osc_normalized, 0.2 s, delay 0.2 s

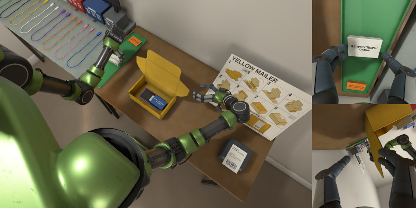R 584 -220 944, -13 93 -35, -94 0 34, 65, tips 0 -42 145, 12 41 147, -12 41 146. L 525 344 842, 0 0 -100, -10 100 0, 84, tips 0 52 145, 12 -50 147, -12 -50 146. Base. Camera 135 -301 1757, 29 24 -93, 61 -79 -2

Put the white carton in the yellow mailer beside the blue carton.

[0.000, 0.000, 0.000, 0.000, 0.000, 0.000, -0.04, 0.000, 0.000, 0.000, 0.000, 0.000, 0.000, 0.000, 0.000, 0.000, 0.000, 0.001, -0.009, 0.000, 0.000, 0.000, -0.35, 0.000, 0.000, 0.000, 0.000, 0.000, 0.000, 0.000, 0.000, 0.000, 0.000, 0.000, 0.000]
